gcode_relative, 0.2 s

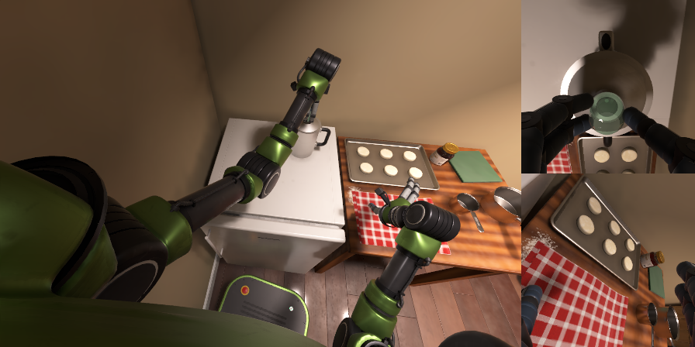R 542 -292 968, 84 -19 -51, 36 -52 78, 126, tips 0 -75 146, 12 74 147, -12 74 147. L 747 46 1052, 1 1 -100, 100 8 1, 28, tips 0 23 145, 12 -22 147, -12 -21 146. Base. Camera 101 21 1577, 52 18 -83, 32 -95 0

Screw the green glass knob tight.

T2 G91 G1 X-0.1 Y0.4 Z-0.3 A0.1 B0.1 C5.8 S31.1
T2 M100 (thumb) 0.0 3.7 0.2
T2 M100 (index) 0.0 -3.9 0.3
T2 M100 (middle) 0.0 -3.0 0.2
